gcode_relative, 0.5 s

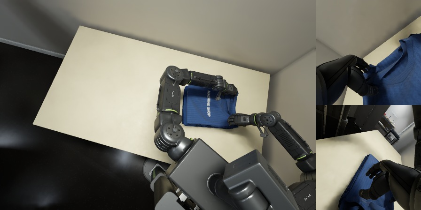R 418 -27 187, 4 -5 -100, -53 84 -7, 40, tips 13 14 105, 18 65 106, 3 66 105, -11 66 102, -23 67 92. L 575 96 116, 12 -13 -98, -63 76 -17, 48, tips 12 -9 104, 18 -70 105, 3 -70 105, -11 -70 102, -23 -72 92. Base. Camera -9 217 1156, 22 16 -96, 66 -75 3

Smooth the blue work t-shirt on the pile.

T1 G91 G1 X-0.3 Y0.4 Z0.3 A-0.1 B-0.2 C0.1 S39.3
T2 G91 G1 X2.4 Y-4.8 Z-19.5 A-1.0 B-0.5 C-0.5 S49.9
